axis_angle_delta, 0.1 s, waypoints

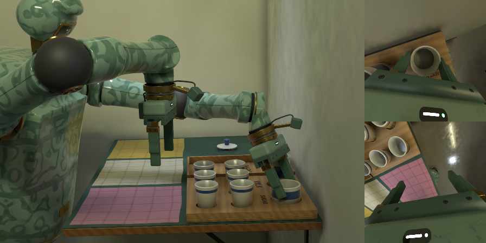R 457 -106 167, 0 0 -100, 0 -100 0, 110. L 723 19 51, 41 -14 -90, -34 -94 -1, 67. Base. Camera 734 -1165 467, -21 96 -21, 98 20 -4

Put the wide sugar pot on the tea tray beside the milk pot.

right position: 0.0 0.0 0.0
left position: 0.0 0.0 0.0; rotation: -0.34 -0.91 0.26 0.1; gripper: 8.2
base: 0.0 0.0 0.0
